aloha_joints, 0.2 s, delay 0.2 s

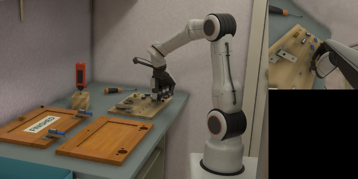R joints 52 7 110 -43 59 54, 343 -450 819, 6 19 -98, -29 -94 -20, 0, tips 24 54 154, 26 79 156, 9 62 99, -14 58 87, -30 56 79. Torso joints 317. Camera 274 1383 1391, 10 -96 -26, -99 -11 3
[0.914, 0.122, 1.920, -0.742, 1.036, 0.938, 0.00, 0.024, 0.054, 0.154, 0.026, 0.079, 0.156, 0.009, 0.062, 0.099, -0.014, 0.058, 0.087, -0.030, 0.056, 0.079, 0.317]

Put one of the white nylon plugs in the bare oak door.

[0.914, 0.120, 1.914, -0.742, 1.044, 0.930, 0.00, 0.024, 0.055, 0.154, 0.026, 0.078, 0.155, 0.009, 0.062, 0.098, -0.014, 0.058, 0.087, -0.030, 0.056, 0.078, 0.317]
